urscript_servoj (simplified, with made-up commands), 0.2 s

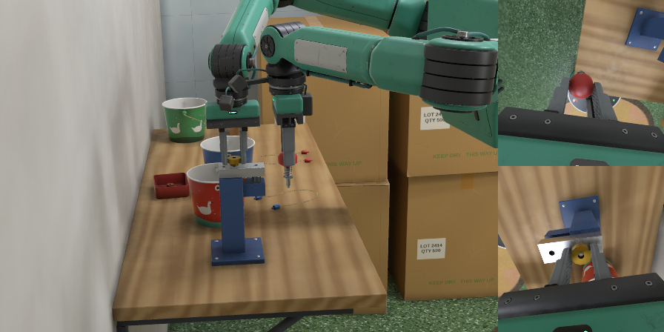R joints 108 22 -118 91 -73 69 160, 618 -87 223, 0 0 -100, 99 -15 0, 28. L joints 99 37 -93 105 -83 90 -123, 562 142 292, -1 0 -100, -18 -98 0, 34. Torso joints 690. Base. Camera 942 1497 734, -21 -93 -31, -97 23 -3
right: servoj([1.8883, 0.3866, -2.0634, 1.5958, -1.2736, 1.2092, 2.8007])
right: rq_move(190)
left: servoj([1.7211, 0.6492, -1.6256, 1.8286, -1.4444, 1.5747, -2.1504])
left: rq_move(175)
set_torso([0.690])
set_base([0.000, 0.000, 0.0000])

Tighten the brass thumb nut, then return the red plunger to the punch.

right: servoj([1.8868, 0.3899, -2.0612, 1.5973, -1.2744, 1.2040, 2.8002])
right: rq_move(167)
left: rq_move(198)
set_base([0.000, 0.000, 0.0001])
